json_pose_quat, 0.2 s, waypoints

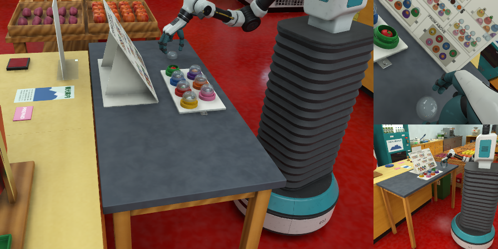R 503 -393 858, 0 0 -100, 100 -7 0, 62, tips 15 8 124, 23 84 125, 7 86 125, -10 40 66, -21 39 60. Base. Camera 1304 932 1463, -47 -69 -55, -84 53 5
{"arm": {"position": [0.503, -0.393, 0.858], "rotation": [0.001, 0.733, 0.680, 0.000], "gripper": 0.062, "thumb": [0.015, 0.008, 0.124], "index": [0.023, 0.084, 0.125], "middle": [0.007, 0.086, 0.125], "ring": [-0.010, 0.040, 0.066], "little": [-0.021, 0.039, 0.060]}, "base": [0.000, 0.000, 0.000]}

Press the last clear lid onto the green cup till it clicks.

{"arm": {"position": [0.503, -0.392, 0.839], "rotation": [0.001, 0.733, 0.680, 0.001], "gripper": 0.060, "thumb": [0.015, 0.011, 0.124], "index": [0.023, 0.082, 0.125], "middle": [0.007, 0.083, 0.125], "ring": [-0.010, 0.040, 0.067]}}
